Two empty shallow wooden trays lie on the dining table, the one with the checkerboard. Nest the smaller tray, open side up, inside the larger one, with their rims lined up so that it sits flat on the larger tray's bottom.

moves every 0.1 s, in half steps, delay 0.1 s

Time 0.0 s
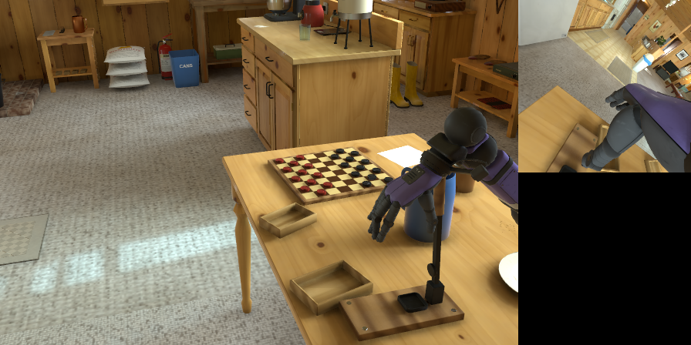C525 R570639474499600500403499476093t515490622i521603619m504605623r487605619l472601598e652648505

hold
R500498500
R500490500e500488500
R500476500e500476500
R500464500e500464500
R500458500e500458500
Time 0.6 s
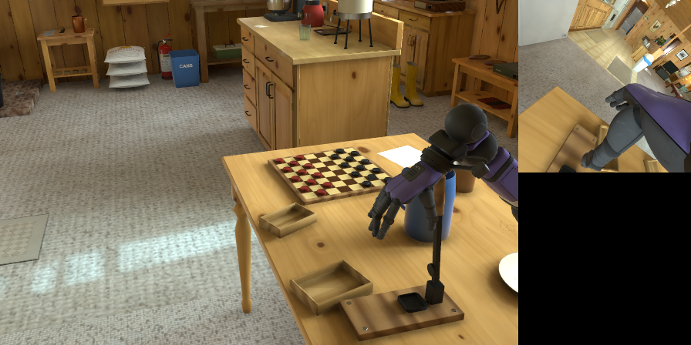C525 R570637474499600500403499477093t515490622i521603619m504605623r487605619l472601598e652645505

R500448500e498450498
R500444500e496448499
R500450500e498452498
R500456500e500456500
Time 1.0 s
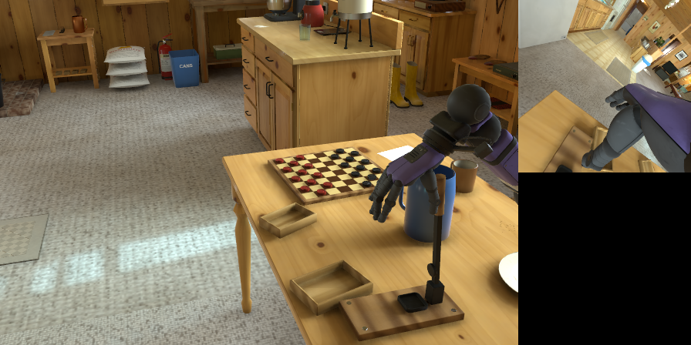C525 R570627474499600500403499477093t515490622i521603619m504605623r487605619l472601598e651636505

R500458500e500456500
R500454500e500456500
R500456500e500456500
R500456500e500456500
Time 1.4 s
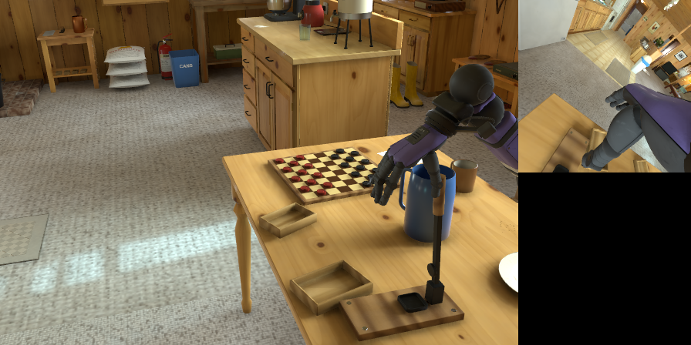C525 R570618474499600500403499477093t515490622i521603619m504605623r487605619l472601598e651626505

R500456500e500456500
R500458500e500458500
R500458500e500458500
R500458500e500458500
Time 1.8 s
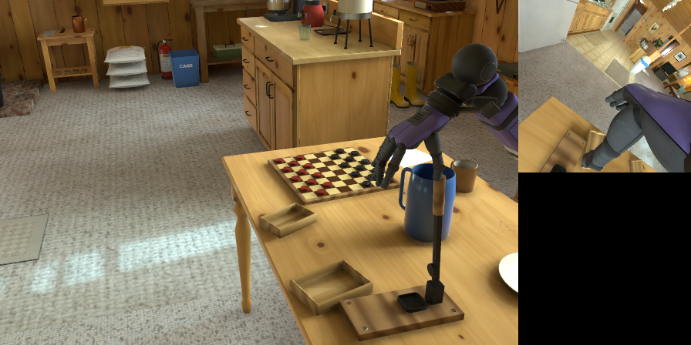C525 R570609474499600500403499477093t515490622i521603619m504605623r487605619l472601598e651618504

R500458500e500458500
R500460500e500460500
R500462500e502462500
R500460500e500460500
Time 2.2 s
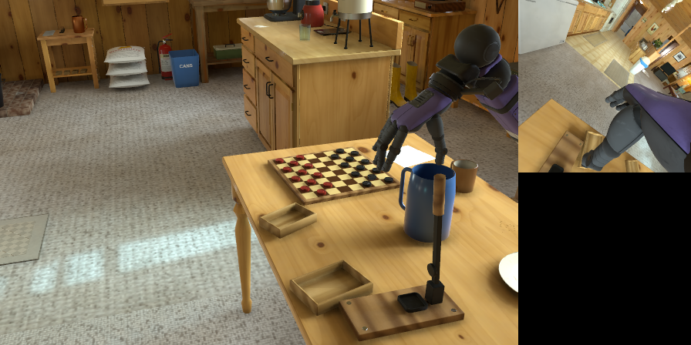C525 R570600474499600500403499477093t515490622i521603619m504605623r487605619l472601598e651609504

R500460500e500458500
R500462500e502460502
R500468500e505464503
R500480500e504474501
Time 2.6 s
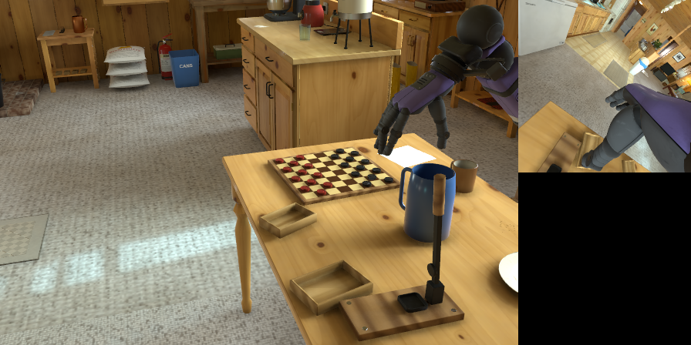C525 R570592474499600500403499477093t515490622i521603619m504605623r487605619l472601598e651601505

R500492500
hold
R500498500
hold
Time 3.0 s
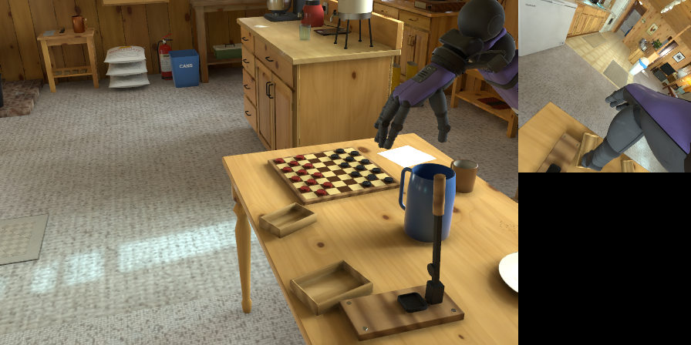C525 R570590474499600500403499477093t515490622i521603619m504605623r487605619l472601598e652598505

hold
hold
Rt500496499i500505498m500502499
Rt500487496i500515492m500510495r500506497l500502499
Rt500478490i500522486m500516490r500513493l499509494
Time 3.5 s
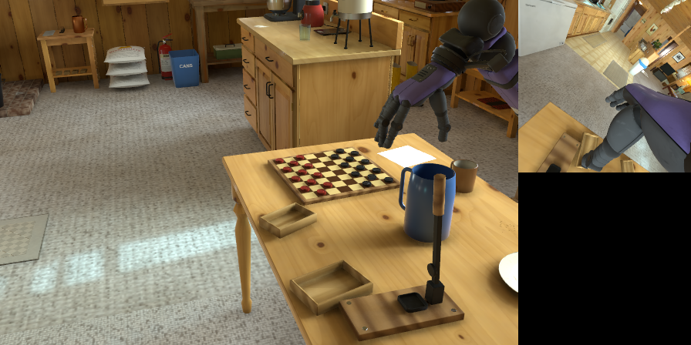C525 R570590474499600500403499477093t515489622i521606618m504606622r487605619l472602598e652598505

Rt500478486i500521483m500522484r500519487l498516486
Rt499485488i500513488m500515487r500524482l497517484
Rt499492491i500505493m500510491r500516486l497515484
Rt500497495i500502496m500506494r500507493
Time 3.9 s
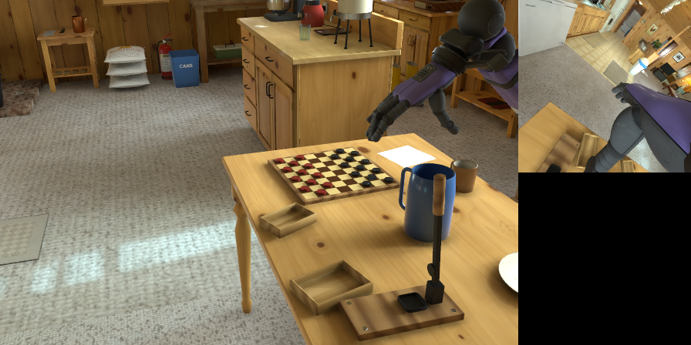C525 R570589474499600500403499477093t514465608i521629602m504628607r487628604l469618585e652598505

Rr500501497
Ri500501498m500502498r500500499
B502500498
B506500493
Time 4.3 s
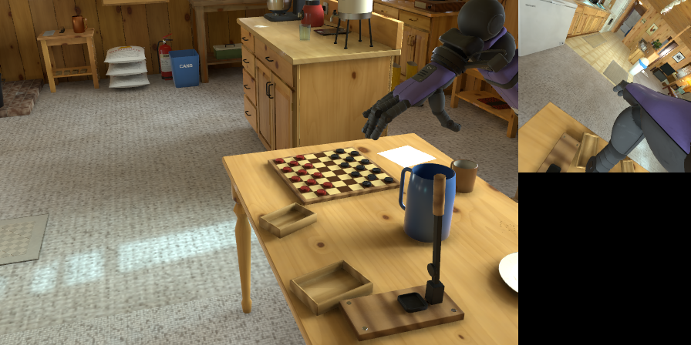C525 R570589474499600500403499477093t515463605i521630599m504632603r487632599l468624577e652598505

B511500487
B515500482
B520500477
B524501472
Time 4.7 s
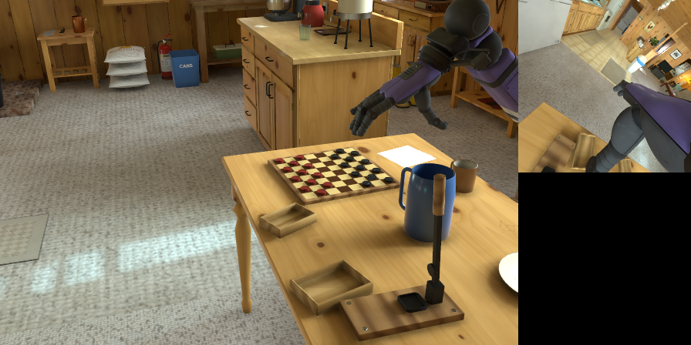C525 R563590480499600500402499480093t515463605i521630599m504632603r487632599l468624577e647598506

B529502467
B534502463
B539503458
B544505454
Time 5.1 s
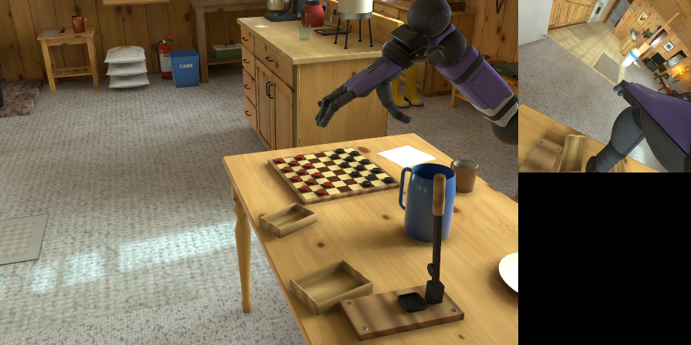C525 R547590492499600500401499490093t515463605i521630599m504632603r487632599l468624577e635598510

B548508449
B552510446
B556512442
B559515440
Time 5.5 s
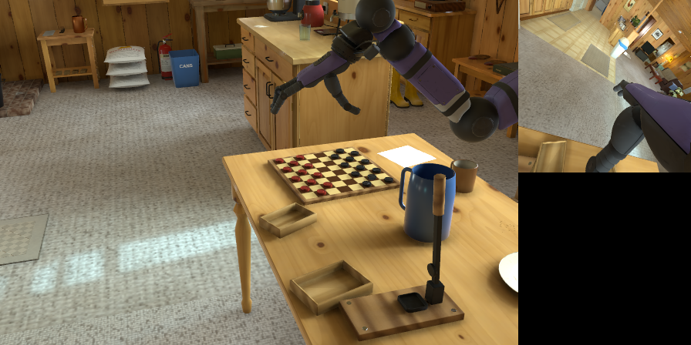C525 R525590511499600500400499504093t515463605i521630599m504632603r487632599l468624577e615598517

B562520437
B565524434
B567527432
B568531430
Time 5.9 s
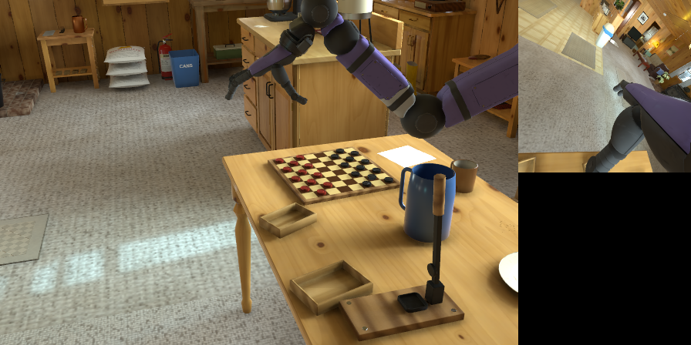C525 R500590535499600500403499522093t515463605i521630599m504632603r487632599l468624577e590598525

R500500500 B568536429
B567540428
B566544428
B564547428
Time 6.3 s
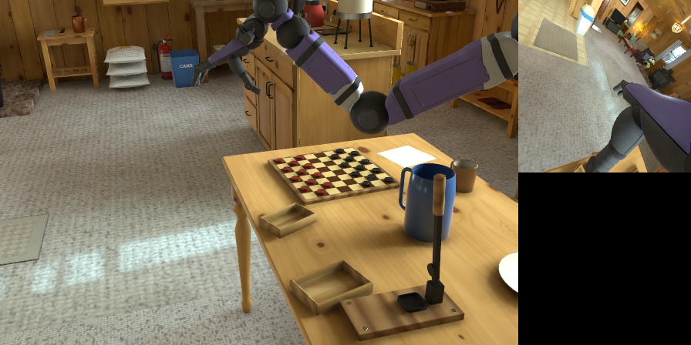C525 R477589560499600500409499542093t515463605i521630599m504632603r487632599l468624577e563598533

B561551428
B557553428
B554554429
B550555431
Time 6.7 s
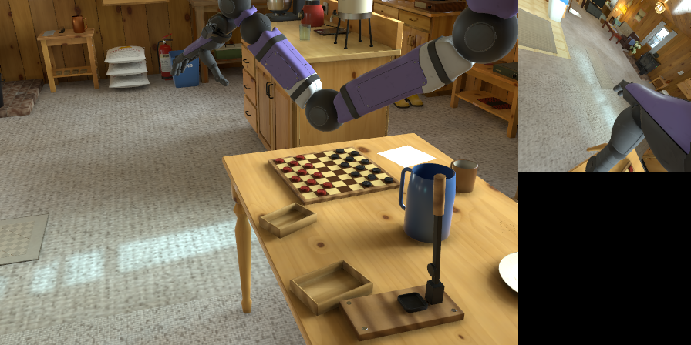C525 R460590584499600500419499559093t515463605i521630599m504632603r487632599l468624577e538598540

B544556433
B539555435
B535553438
B531551441
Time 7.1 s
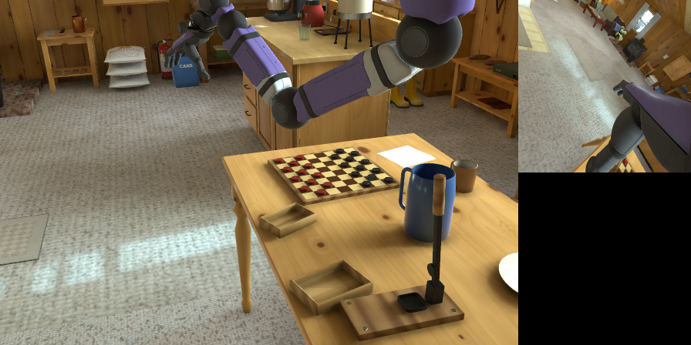C525 R451589602499600500432499573093t515463605i521630599m504632603r487632599l468624577e519597545

B527549444
B522547447
B518543451
B515539456
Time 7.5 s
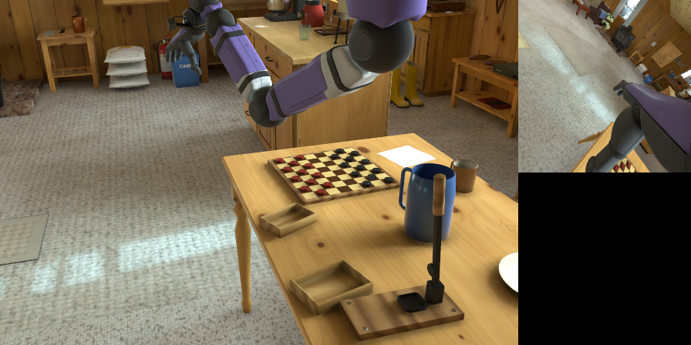C525 R448589615499600500444499583093t515463605i521630599m504632603r487632599l468624577e506597549

B513535460
B510531465
B508526469
B505522474
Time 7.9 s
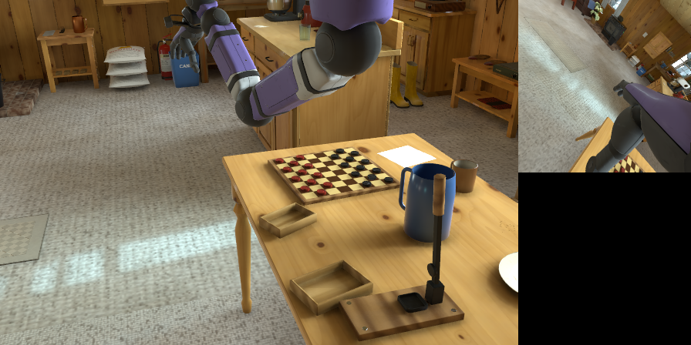C525 R448589622500600501454499589093t515463605i521630599m504632603r487632599l468624577e498597550

B504517479
B503513485
B502508490
B501504495
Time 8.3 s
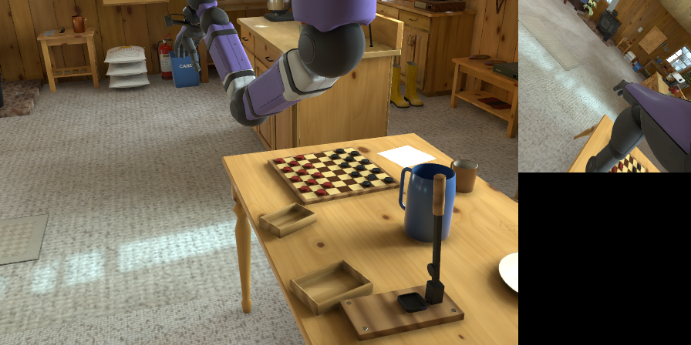C525 R449589626500600501459499591093t515463605i521630599m504632603r487632599l468624577e495598551

hold
hold
R507522503502498500500t500502501i500498502m500497502r500498502l501498503
R516546507502496498500t500509507i500489510m500489510r500489510l503492510
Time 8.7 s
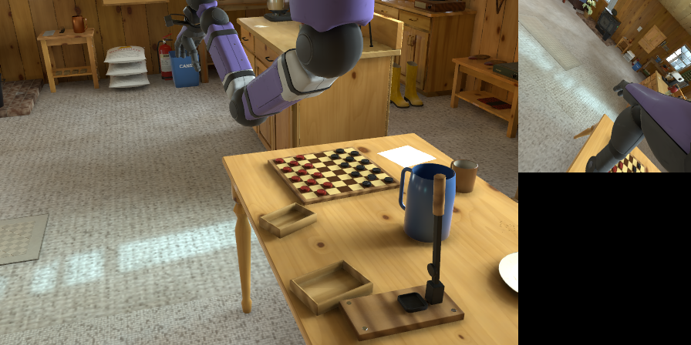C525 R450590626500600501459499591093t515463605i521630599m504632603r487632599l468624577e494597551

R528580509503494495500t500511509i500488510m500488510r500489510l503491511
R537596511505492495500i500494505m500494505r500494505l502496504
R546614508507490495500t501509506i500498501r500496503l501497503
R550616507507490495500t501500501i500498502m500498502r500497502l501498502
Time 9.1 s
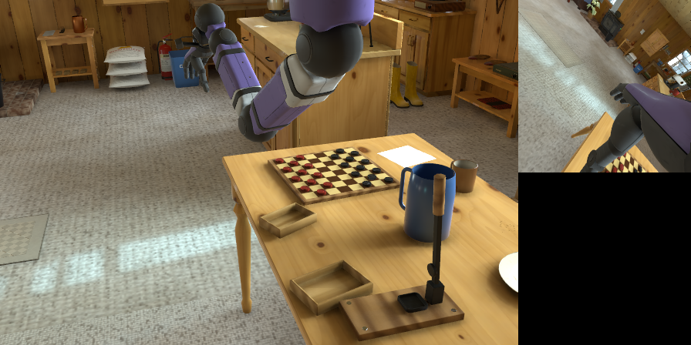C525 R456606628503600504455498589093t515474614i521620608m504622612r487622608l471616586e499606547

R555618500507492493500t500503502i500500501m500500501
R558616495509492492500t500511505i500494503m500496502
R563614488509492492500t500498499i500498501m500498501
R566612482508492490500t500501501
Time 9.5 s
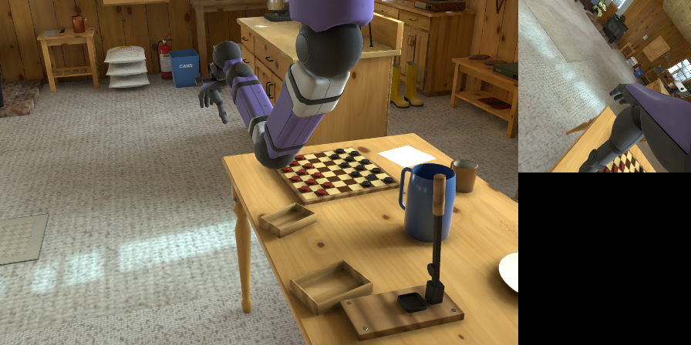C525 R467630628507599509449496586093t515481618i521618610m504620613r487619610l471614589e508620537

R569608477508494490500t500507503i500495503m500496502
R570606473508494488500t500495497i500501500m500500501
R573604466508496488500t500497498m500501500
R577598463510496488500t500492496
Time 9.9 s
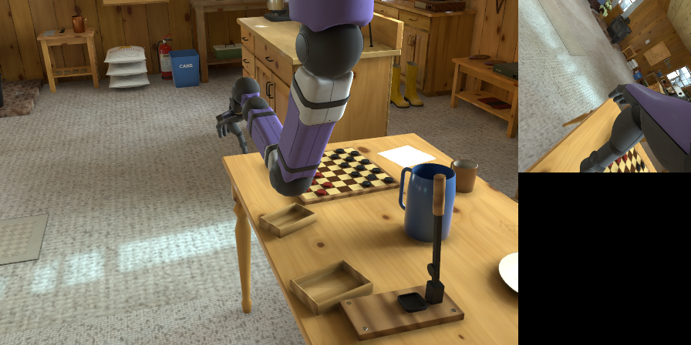C525 R481652623514598515445495583093t515481618i521615611m504618615r487619610l471614589e517630522

R575598453510496486500
R576592449509496484500
R577588443509496484500
R578582439507496482500
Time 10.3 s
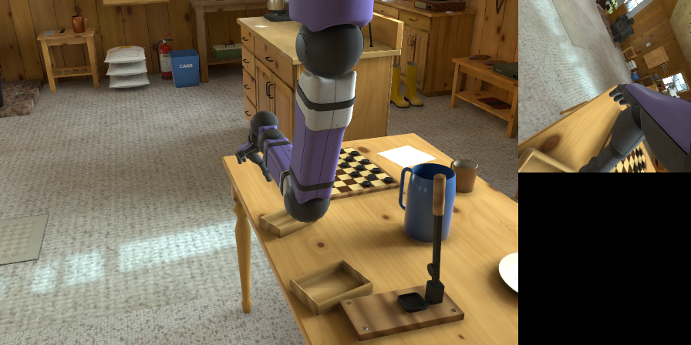C525 R497671614523595522442495582093t515475615i521618610m504620614r487619610l471614589e524638505

R577574435507496482500
R569566436507496482500
R559554444506498487500
R541536460504500489500
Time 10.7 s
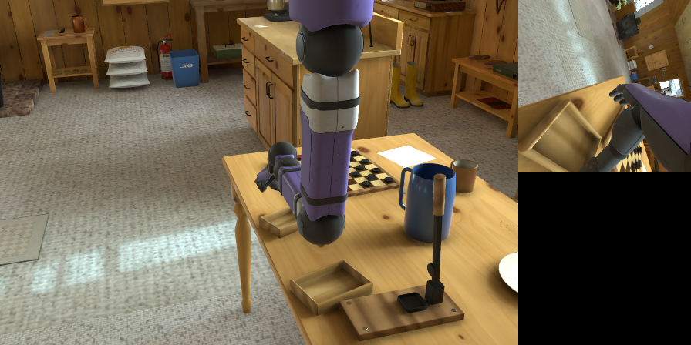C525 R512686601534590527440499580093t515475615i521618610m504620614r487619610l471614589e530641487

R526520477503500493500
R512510486501500496500
hold
hold
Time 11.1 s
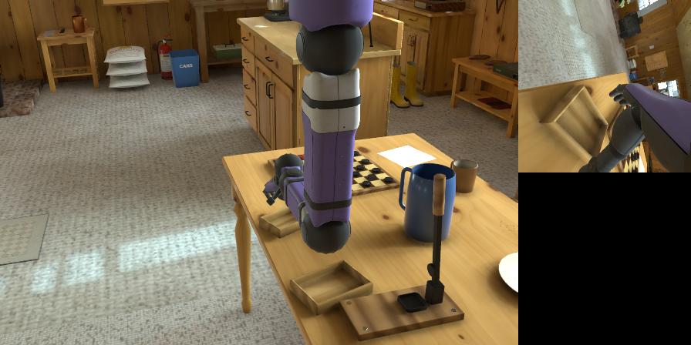C525 R517689596537588529440500580093t515475615i521618610m504620614r487619610l471614589e532641480

R500502500
hold
R500502502
R502514512500498500500
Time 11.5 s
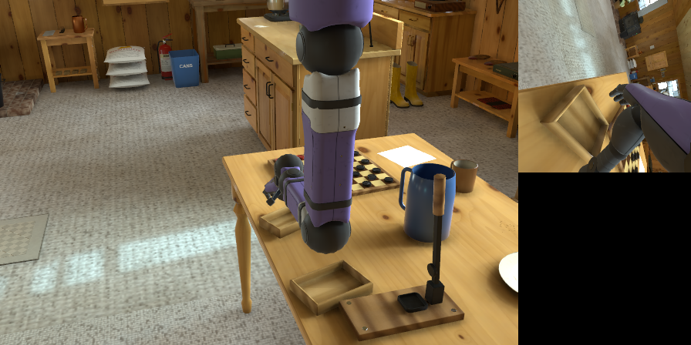C525 R517690596538588529440500580093t515475615i521618610m504620614r487619610l471614589e532641479

R504530522
R506544519500498500500
R502548510
R500542500
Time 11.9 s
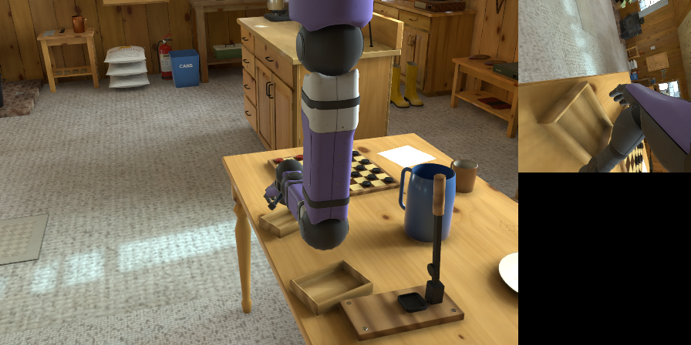C525 R518696600537588529439500579093t515475615i521618610m504620614r487619610l471614589e531641483

R500526500
R500512500
R500504500
hold
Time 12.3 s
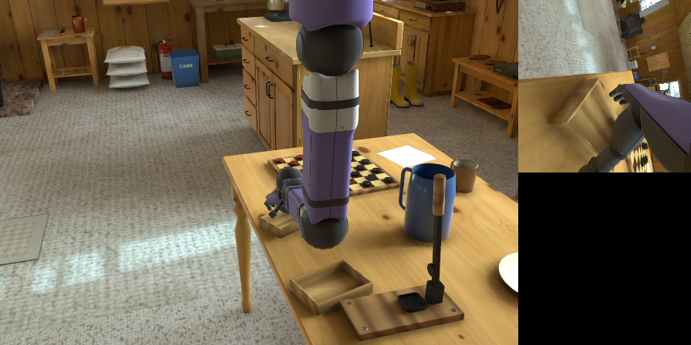C525 R518701600537588529439500579093t515475615i521618610m504620614r487619610l471614589e531641484

hold
Rt500504501i500496503m500496503r500497502l500497503
Rt500512506i500488508m500488508r500489507l500490508
Rt500512506i500488508m500488508l500489508
Rt500510505i500487507m500487506r500490507l500489508
Rt500504501i500488504m500487502r500490504l501491506
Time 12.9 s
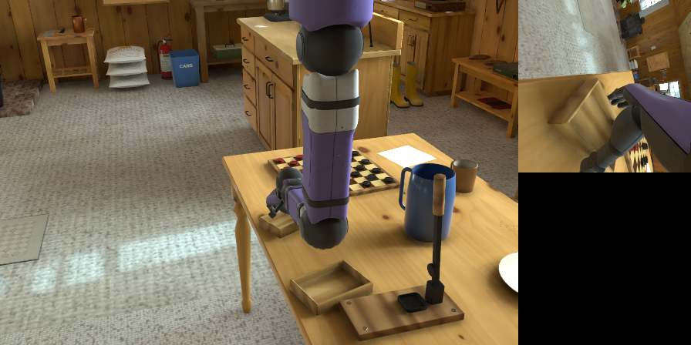C525 R518701600537588529439500579093t515485620i521607617m504609621r487610617l471605596e531641484

Rt500498499i500498501m500495501r500489502
Rt500489494m500495500r500494500l500498501
Rt500502499i500499500m500499500r500496500l500498501
Rt500515502i500489503m500492500
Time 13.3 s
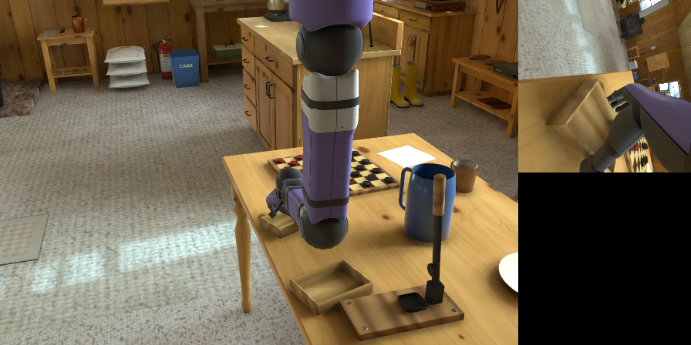C525 R518701600537588529439500579093t515481618i521604619m504600623r488600619l472598600e531641484

Rt501532505i499483504m500489500
Rt501529504i499483504r500496500l500497502
Ri499481504m500489501
Rt501524502i500480504
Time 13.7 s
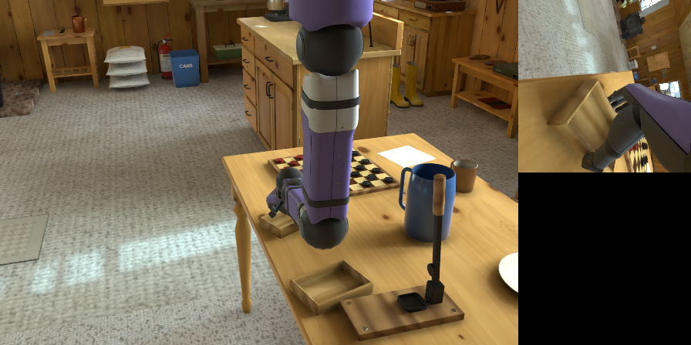C525 R518701600537588529439500579093t515489621i521603619m504599622r488597620l472595602e531641483

R500500500
R500498500
R500494500
R500490500
R500482500
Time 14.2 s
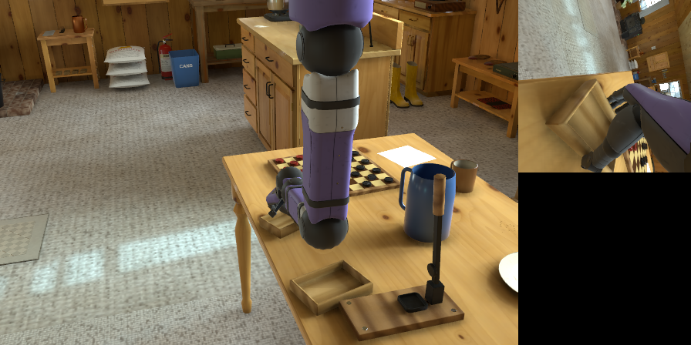C525 R518700600537588529439500579093t515489621i521601620m504598623r488595620l472594602e531641483

R500474502
R500462502
R502452498
R501438484
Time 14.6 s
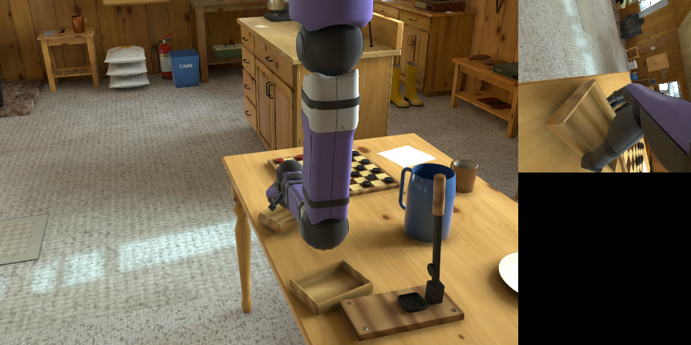C525 R518694600537588529439500579093t516489621i521601620m504598623r488595620l472594602e531641483

R500434465500502500500
R501452429500504500500t499524502m500488500r500499500
R505476397500506500500
R514496377498506498500
